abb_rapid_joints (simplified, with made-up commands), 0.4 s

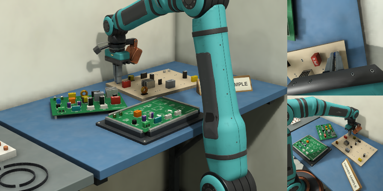R joints 17 9 103 0 68 85, 694 -190 30, 0 0 -100, 98 -21 0, 5. Base. Camera -585 1161 601, 61 -72 -33, -77 -64 -1
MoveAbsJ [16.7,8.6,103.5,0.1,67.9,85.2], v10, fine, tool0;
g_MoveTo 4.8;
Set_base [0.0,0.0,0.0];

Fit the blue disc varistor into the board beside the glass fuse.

MoveAbsJ [16.3,6.9,101.4,0.1,71.7,85.6], v100, fine, tool0;
g_MoveTo 0.0;
Set_base [0.1,0.0,0.0];
